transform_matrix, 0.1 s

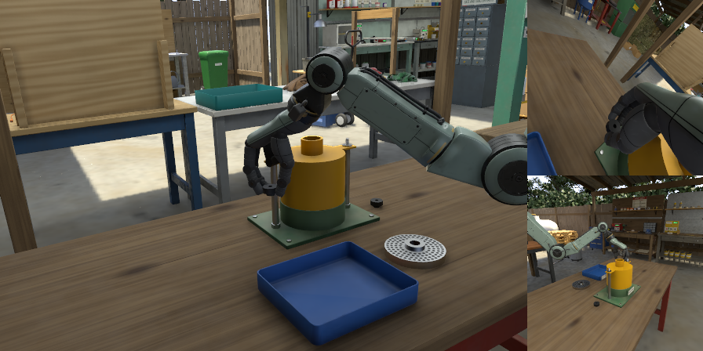R 733 208 155, 0 0 -100, 100 6 0, 24, tips 19 34 149, 31 77 150, 8 77 150, -13 51 67. Camera 217 865 459, 60 -74 -32, -79 -62 -4
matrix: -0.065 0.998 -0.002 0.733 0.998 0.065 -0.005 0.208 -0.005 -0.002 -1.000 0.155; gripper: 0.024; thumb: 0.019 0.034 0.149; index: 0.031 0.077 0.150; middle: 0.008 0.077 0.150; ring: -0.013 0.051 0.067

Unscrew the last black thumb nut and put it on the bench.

matrix: -0.100 0.995 -0.003 0.725 0.995 0.100 0.004 0.220 0.004 -0.003 -1.000 0.107; gripper: 0.008; thumb: 0.019 0.047 0.146; index: 0.030 0.072 0.148; middle: 0.008 0.069 0.148; ring: -0.013 0.052 0.067
